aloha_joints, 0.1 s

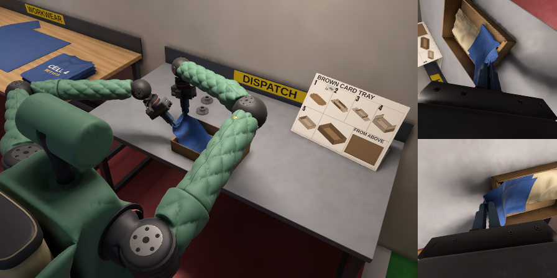R joints 100 1 -103 72 106 -92 -115, 805 204 116, -12 -16 -98, 6 -99 15, 7. L joints 79 64 -80 122 94 -52 76, 695 189 115, 24 -61 -76, -28 70 -65, 3. Torso joints 558. Base. Camera -215 -585 1054, 64 41 -65, 55 -83 2
[1.380, 1.116, -1.402, 2.129, 1.649, -0.916, 1.329, 0.03, 1.746, 0.016, -1.792, 1.250, 1.854, -1.609, -2.000, 0.07, 0.558, 0.000, 0.000, 0.000]

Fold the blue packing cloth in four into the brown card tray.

[1.378, 1.117, -1.400, 2.127, 1.656, -0.914, 1.338, 0.00, 1.745, 0.013, -1.791, 1.248, 1.853, -1.609, -1.999, 0.05, 0.558, 0.000, 0.000, 0.000]
